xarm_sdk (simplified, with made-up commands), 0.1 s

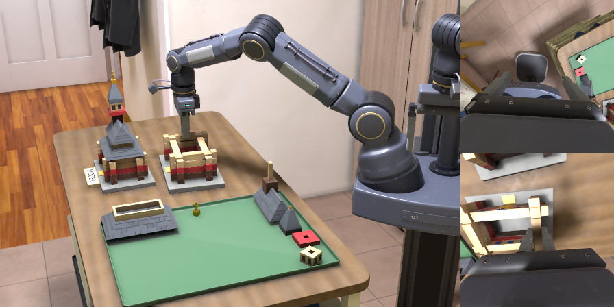R -75 -744 103, 0 0 -100, -89 -45 0, 18. L 373 -58 319, 0 0 -100, 0 -100 0, 110. Base. Camera 1584 -170 838, -88 -23 -42, -25 97 -1
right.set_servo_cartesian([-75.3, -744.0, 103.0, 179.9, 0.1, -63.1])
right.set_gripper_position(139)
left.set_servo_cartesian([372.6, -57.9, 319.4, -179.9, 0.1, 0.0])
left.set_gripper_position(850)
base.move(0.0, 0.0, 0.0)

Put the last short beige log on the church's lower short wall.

right.set_servo_cartesian([-75.0, -743.5, 101.5, 179.9, 0.1, -63.1])
right.set_gripper_position(62)
left.set_servo_cartesian([372.5, -57.6, 319.4, -180.0, 0.0, 0.0])
